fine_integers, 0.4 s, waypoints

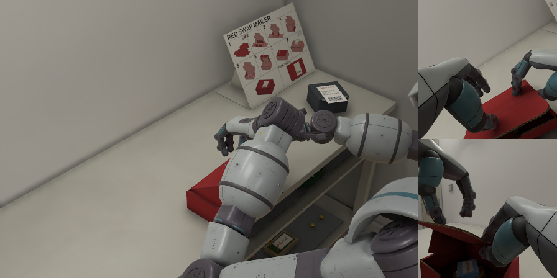R 720 -150 136, 18 79 -59, 79 25 57, 5, tips 20 36 153, 29 60 153, 9 64 152. L 688 -76 199, 14 0 -99, -99 -6 -14, 52, tips 21 -22 153, 30 -95 155, 6 -94 154. Base. Camera -90 835 1154, 56 -57 -60, -71 -70 0
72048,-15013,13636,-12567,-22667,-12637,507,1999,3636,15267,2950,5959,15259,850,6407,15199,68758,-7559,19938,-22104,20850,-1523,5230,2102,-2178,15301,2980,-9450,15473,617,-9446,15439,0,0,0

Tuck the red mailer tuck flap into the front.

72048,-15013,13036,-12525,-22622,-12356,764,1989,3547,15259,3027,6110,15267,821,6612,15203,69038,-7844,20138,-22156,20778,-1490,8173,2095,-610,15305,2983,-10970,15476,613,-11012,15442,-14,6,-2
